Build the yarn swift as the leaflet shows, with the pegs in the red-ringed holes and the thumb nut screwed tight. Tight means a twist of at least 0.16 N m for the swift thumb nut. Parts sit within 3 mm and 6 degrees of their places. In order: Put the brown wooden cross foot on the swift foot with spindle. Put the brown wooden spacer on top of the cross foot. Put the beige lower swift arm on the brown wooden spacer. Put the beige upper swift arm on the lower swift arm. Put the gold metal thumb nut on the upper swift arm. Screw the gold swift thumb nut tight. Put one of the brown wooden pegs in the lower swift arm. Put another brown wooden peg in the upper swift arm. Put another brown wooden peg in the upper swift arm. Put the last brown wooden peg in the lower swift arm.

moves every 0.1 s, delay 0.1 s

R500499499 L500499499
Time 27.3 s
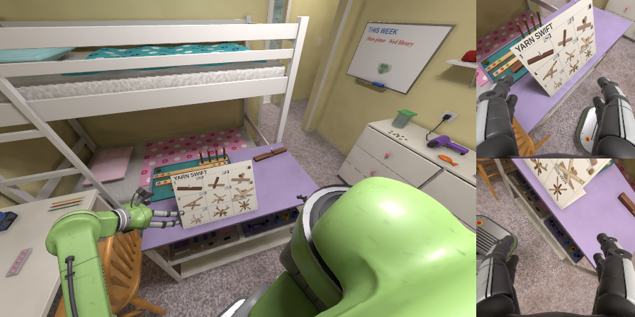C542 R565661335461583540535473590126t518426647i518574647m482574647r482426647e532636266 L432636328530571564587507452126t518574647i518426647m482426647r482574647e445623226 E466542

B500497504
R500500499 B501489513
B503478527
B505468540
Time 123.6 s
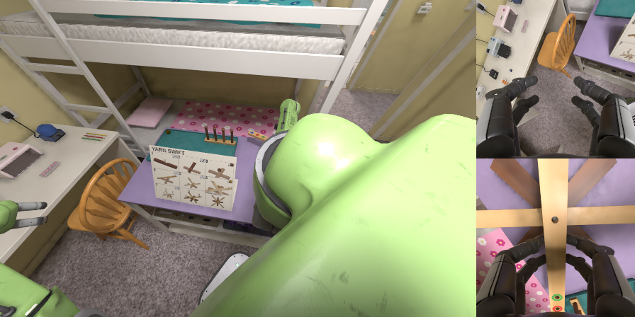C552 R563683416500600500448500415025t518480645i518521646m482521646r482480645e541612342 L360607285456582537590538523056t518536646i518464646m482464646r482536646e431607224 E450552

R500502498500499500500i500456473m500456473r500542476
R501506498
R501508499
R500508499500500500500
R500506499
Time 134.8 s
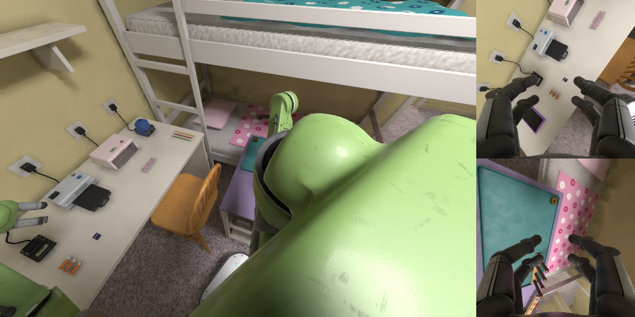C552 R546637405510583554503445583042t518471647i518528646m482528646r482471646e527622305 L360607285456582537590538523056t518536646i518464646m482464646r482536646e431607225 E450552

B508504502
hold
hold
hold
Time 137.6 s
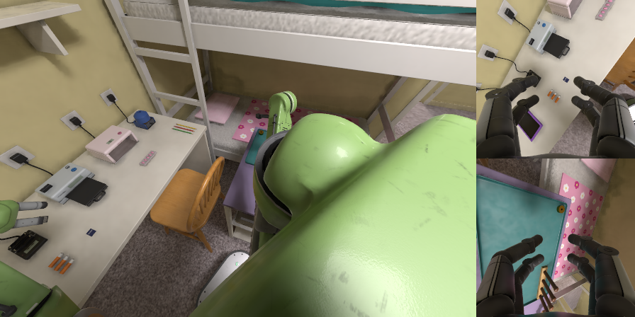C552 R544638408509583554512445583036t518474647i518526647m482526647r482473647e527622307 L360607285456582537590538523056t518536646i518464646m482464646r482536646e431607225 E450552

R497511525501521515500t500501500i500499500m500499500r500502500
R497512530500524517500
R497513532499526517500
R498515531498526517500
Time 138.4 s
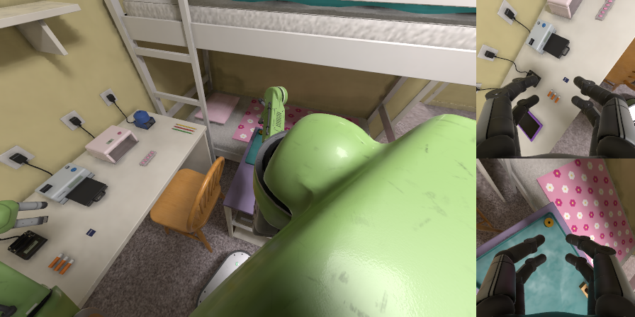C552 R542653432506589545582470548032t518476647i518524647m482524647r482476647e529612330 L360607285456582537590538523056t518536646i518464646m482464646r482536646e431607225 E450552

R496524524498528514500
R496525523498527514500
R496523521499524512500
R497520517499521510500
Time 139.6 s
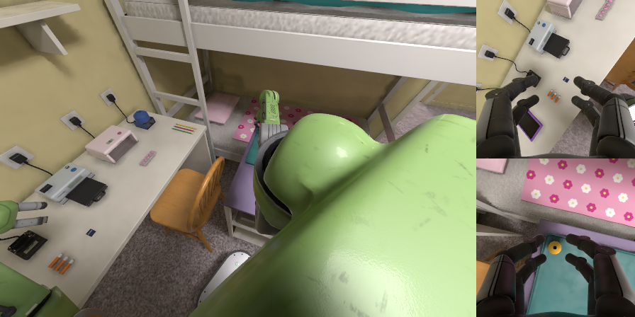C552 R539670448503593537600500492032t518476647i518524647m482524647r482476647e530602348 L360607285456582537590538523056t518536646i518464646m482464646r482536646e431607225 E450552

R500502500t500506500i500494500m500494500r500506500
R500505501t500512500i500488500m500488500r500512500
R500508501t500512500i500487500m500487500r500513500
R499509502t500505498i500492497m500492497r500508497
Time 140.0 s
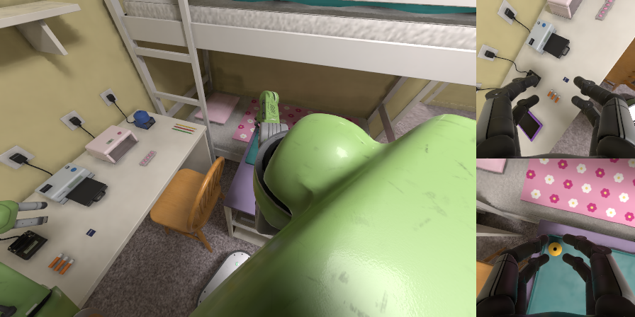C552 R539673449503593537600500492012t518487647i518514647m482515647r482485647e530601349 L360607285456582537590538523056t518536646i518464646m482464646r482536646e431607225 E450552

R499510503t500515493i500478490m500478490r500522490e500501507 Le499499501
R499509503t500503499i500495498m500495498r500505498
R500509502t500511496i500485494m500485494r500515494
R500507501t500505498i500493497m500492497r500508497
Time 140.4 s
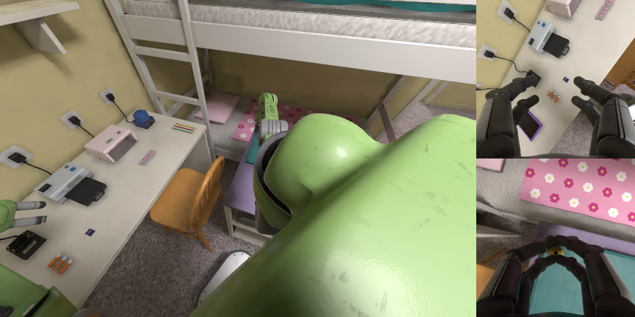C552 R539676450503593537600500492000t518492645i518505644m482506644r482493644e530600351 L360606285456582537590538523056t518536646i518464646m482464646r482536646e431606224 E450552

R500507499t500497502i500505503m500504503r500496503
R500506499t500498501i500502502m500502501r500498501
R500505499t500497502i500505503m500504502r500496502
R500503498i500503501
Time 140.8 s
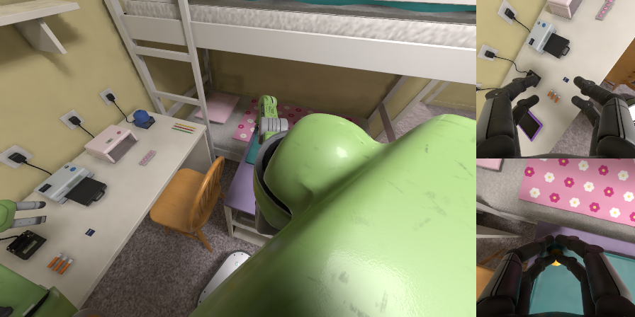C552 R539679451503593537600500492001t518491646i518508646m482508645r482492645e530599354 L360606285456582537590538523056t518536646i518464646m482464646r482536646e431606225 E450552

R500503493500500501500t500499501
R500504489499500501500e500514489
R500504483498500500500m500503502r500497502e499520486
R500504479497500500500m500504502
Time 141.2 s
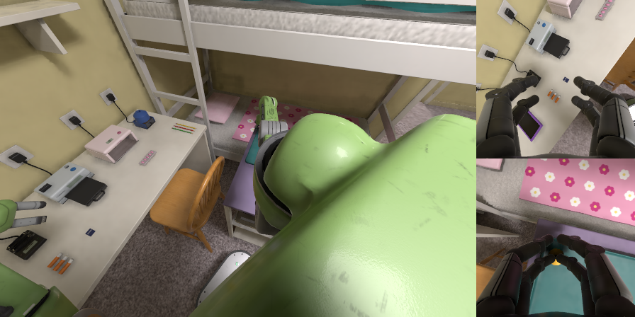C552 R539680449502593537600500492004t518490647i518510646m482508646r482491646e530602352 L360607285456582537590538523056t518536646i518464646m482464646r482536646e431607225 E450552

R500504477496500500500r500497502
R500504477496500500500r500496501
R499505477496500500500m500504501r500496501
R499505478496500501500
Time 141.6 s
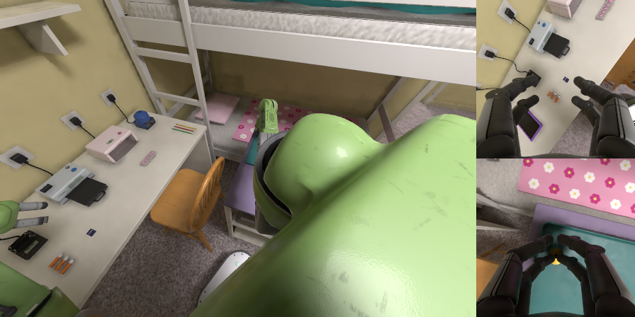C552 R539681440503594533600500492005t518490647i518510646m482509646r482491646e529611344 L360608285456582537590538523056t518536646i518464646m482464646r482536646e431607225 E450552

R500504478
R500504478497500500500m500504502
R500504481497500500500
R500504485497500500500m500504502r500496502
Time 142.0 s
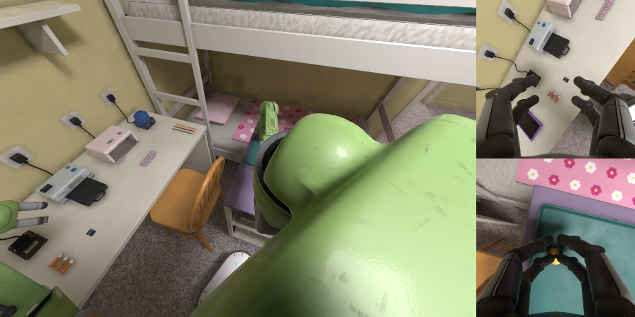C552 R538681433502595530600500492005t518490647i518510646m482510646r482490646e529615338 L360607285456582537590538523056t518536646i518464646m482464646r482536646e431607225 E450552

R501504490
hold
hold
R500498496t500498500i500503500m500508502r500494502
R500493496499500500500t500492500i500508500m500515502r500487502
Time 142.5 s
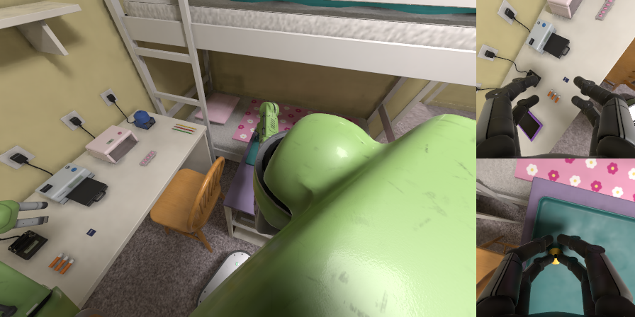C552 R539681431502596528600500492005t518490647i518510646m482510646r482490646e529615337 L360608285456582537590538523056t518536646i518464646m482464646r482536646e431607225 E450552

R500491496495500500500t500489499i500511500m500518500r500484500
R500492496491500501500t500492500m500507499r500493499
R499491495486500502500t500496500m500500499r500499499
R499490494483501502500m500496499e503463534
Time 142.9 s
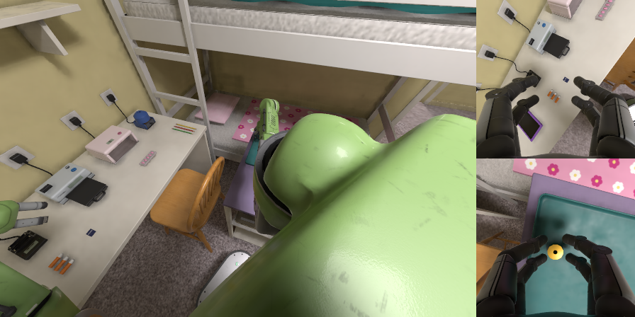C552 R538678429501598519600500492025t518479647i518520646m482525647r482476647e529608343 L360607285456582537590538523056t518536646i518464646m482464646r482536646e431607224 E450552

R499489495485501501500
R500493495490500500500
R500495496e500495508 Le499498501
Re499503501
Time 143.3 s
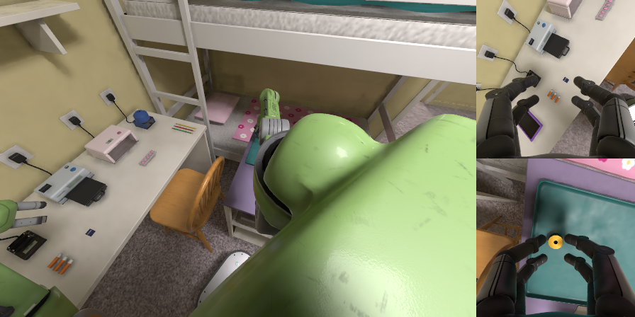C552 R538675427500600500600500492027t518478647i518522646m482522646r482478647e530598351 L360607285456582537590538523056t518536646i518464646m482464646r482536646e431606224 E450552

hold
hold
hold
R500499499
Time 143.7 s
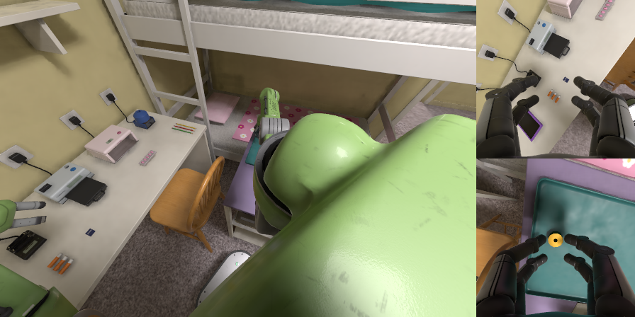C552 R538674427500600500600500492027t518478647i518522646m482522646r482478647e530598351 L360606285456582537590538523056t518536646i518464646m482464646r482536646e431606224 E450552

hold
hold
R500502498
R500507498
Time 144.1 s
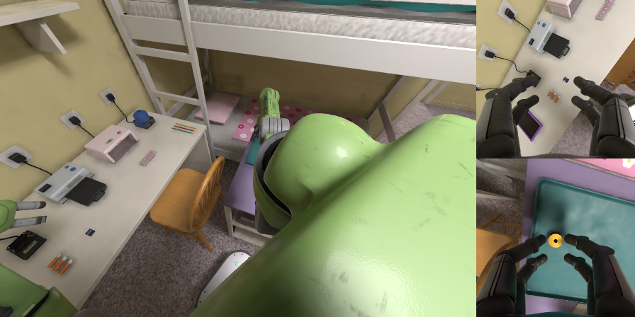C552 R538674427500600500600500492027t518478647i518522646m482522646r482478647e530598351 L360606285456582537590538523056t518536646i518464646m482464646r482536646e431606224 E450552

R500513498500499500500
R500515498
R500515498
R500513498500500500500
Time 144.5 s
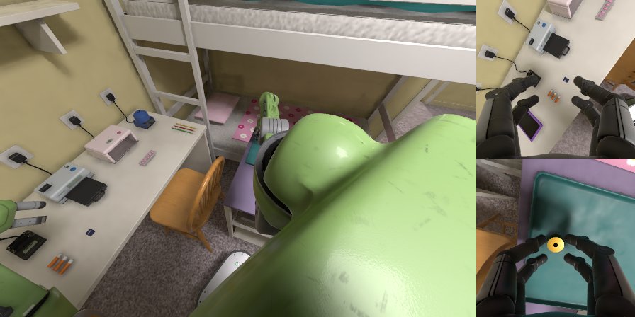C552 R538680427500600500600500492027t518478647i518522646m482522646r482478647e530599352 L360606285456582537590538523056t518536646i518464646m482464646r482536646e431606224 E450552

R500511498
R500508498
R500504498
hold
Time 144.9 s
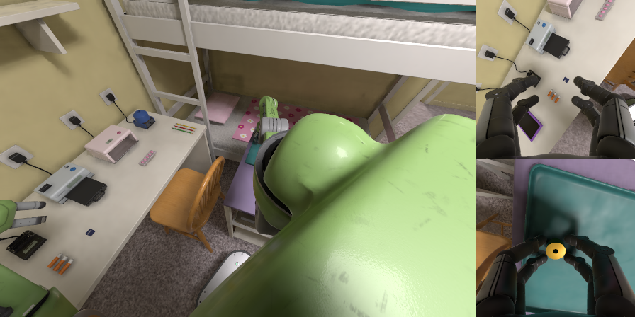C552 R538685427500600500600500492027t518478647i518522646m482522646r482478647e530600353 L360606285456582537590538523056t518536646i518464646m482464646r482536646e431606224 E450552

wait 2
Rt500505500i500495500m500495500r500505500
hold
Rt500505500i500495500m500495500r500505500
Rt500505500i500495500m500495500r500505500
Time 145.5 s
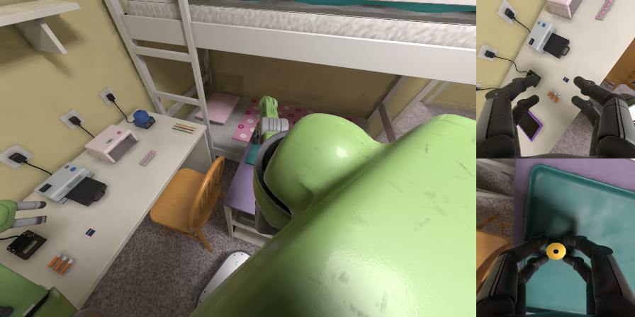C552 R538685427500600500600500492020t518482647i518518646m482518646r482481647e530600353 L360606285456582537590538523056t518536646i518464646m482464646r482536646e431606224 E450552

Rt500505500i500495500m500495500r500505500
Rt500505500i500495500m500495500r500505500
Rt500505500i500495500m500499500r500505500
Rt500500499i500495500m500501500r500506500
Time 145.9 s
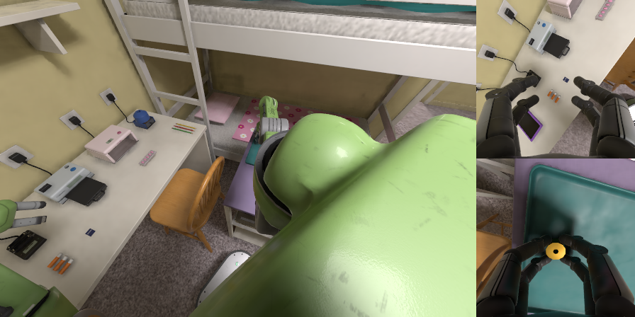C552 R538685427500600500600500492009t518488647i518513647m482514647r482486647e530600353 L360606285456582537590538523056t518536646i518464646m482464646r482536646e431606224 E450552

Ri500494500r500506500
Ri500494499r500507499
Ri500493499r500508499
Rt500501500i500494498m500496499r500506498
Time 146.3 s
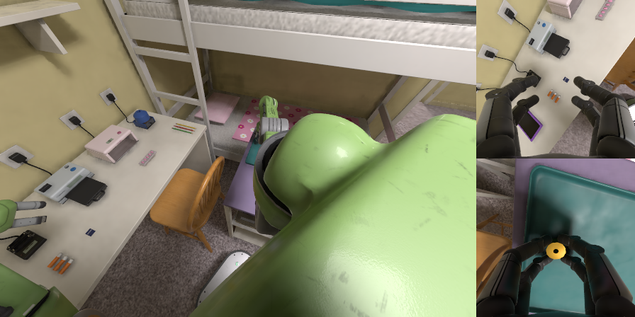C552 R538685427500600500600500492008t518487646i518511648m482515647r482488648e530600353 L360606285456582537590538523056t518536646i518464646m482464646r482536646e431606225 E450552

Rt500505498i500489495m500491496r500511495
Rt500507498i500487494m500488496r500513494
Rm500491496
Rm500492497
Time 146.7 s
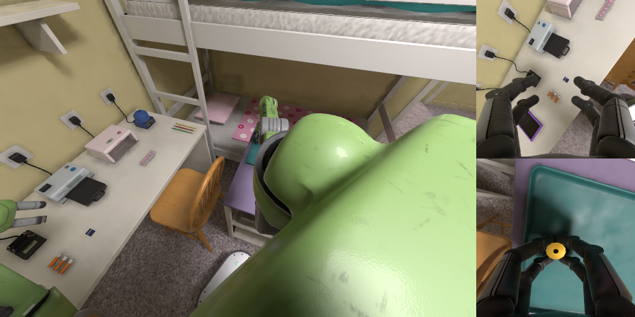C552 R538685427500600500600500492004t519490646i518509647m482512646r482490647e530600353 L360606285456582537590538523056t518536646i518464646m482464646r482536646e431606225 E450552

R500497498m500492497
R500492498
R500482498e499506495
R500470498e499504494
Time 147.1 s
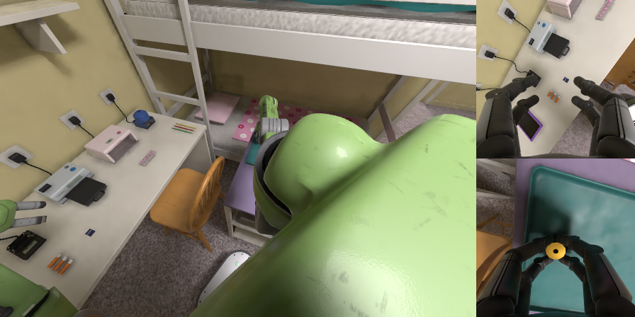C552 R538682427500600500600500492004t519490646i518509647m482512646r482490647e530601352 L360606285456582536590538523056t518536646i518464646m482464646r482536646e431606224 E450552

R500467498
R500470498
R500481498
R500491499
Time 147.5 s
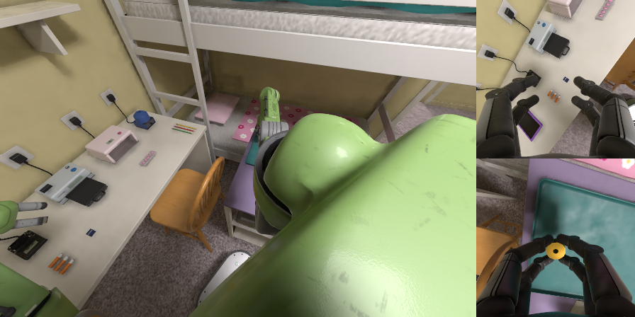C552 R538672427500600500600500493004t519490646i518509647m482512646r482490647e530601350 L360607285456582537590538523056t518536646i518464646m482464646r482536646e431607224 E450552

R500497499
hold
hold
R500493497500496500500
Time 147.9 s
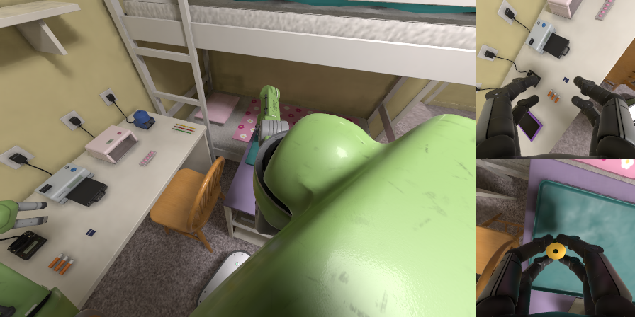C552 R538671427500600500600500492004t519490646i518509647m482512646r482490647e530600350 L360607285456582536590538523056t518536646i518464646m482464646r482536646e431607224 E450552

R500489495500492500500
R500482493500486501500
R499476492500480501500
R498469491501474501500
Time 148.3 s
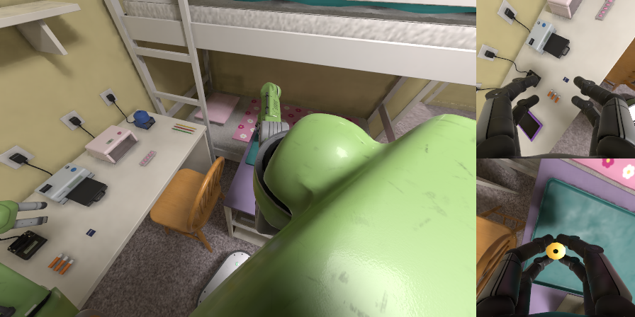C552 R538666425499600500600501508004t519490646i518509647m482512646r482490647e530600349 L360607285456582536590538523056t518536646i518464646m482464646r482536646e431607224 E450552

R497466489500470500500
R496465489500468500500
R494465491500468500500e497493496
R491466492499468500500e496493499
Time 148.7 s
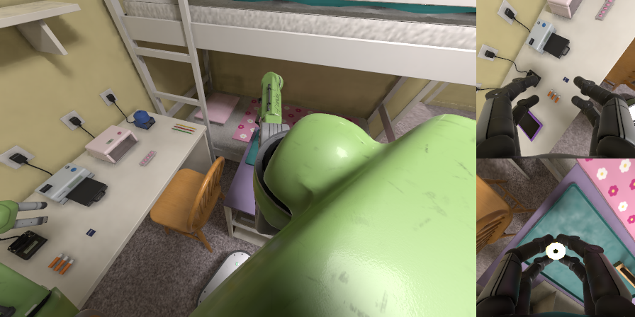C552 R536651421499600501584500554004t519490646i518509647m482512646r482490647e529598344 L360607285456582537590538523056t518536646i518464646m482464646r482536646e431607224 E450552

R489467492499467500500
R486469493499467500500
R485470494499468500500
R485473495499471500500
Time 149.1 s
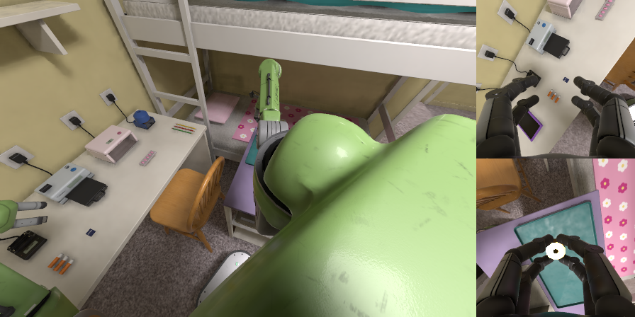C552 R530638419499600500550500587004t519490646i518509647m482512646r482490647e526594344 L360607285456582537590538523056t518536646i518464646m482464646r482536646e431606224 E450552

R487478496499475500500
R490484497500482500500t500506497e495489501
R494489497500488500500e496491500 Le498502502
R497494497
